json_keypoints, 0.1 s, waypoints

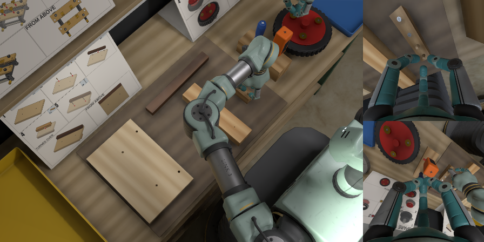R 431 -389 311, 0 0 -100, 0 100 0, 0, tips 0 -8 147, 6 3 148, -6 3 148. L 406 -199 84, 0 0 -100, 1 -100 0, 20, tips 0 18 146, 15 -9 147, -16 -9 147. Base. Camera 139 399 1345, 26 -26 -93, -72 -70 0
{"right": {"points": [431.1, -389.1, 430.6, 431.5, -399.3, 310.6, 431.5, -379.3, 310.6], "thumb": [0.0, -8.3, 147.3], "index": [6.3, 2.8, 147.6], "middle": [-6.3, 2.8, 147.6]}, "left": {"points": [406.1, -199.7, 204.2, 406.0, -219.2, 84.1, 405.7, -179.6, 84.2], "thumb": [0.0, 17.8, 146.4], "index": [15.4, -8.8, 146.6], "middle": [-15.5, -9.0, 146.5]}, "base": [0.0, 0.0, 0.000]}

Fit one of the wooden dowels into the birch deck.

{"right": {"points": [432.0, -389.9, 430.1, 431.9, -400.0, 310.1, 431.9, -379.5, 310.1], "thumb": [0.0, -3.9, 145.3], "index": [0.2, -1.0, 143.9], "middle": [-0.3, -1.0, 143.9]}, "left": {"points": [405.2, -197.0, 186.6, 405.1, -216.9, 66.6, 405.1, -177.0, 66.6], "thumb": [0.0, 17.7, 146.2], "index": [15.2, -8.8, 146.2], "middle": [-15.3, -9.1, 146.1]}, "base": [-0.2, 0.0, 0.000]}
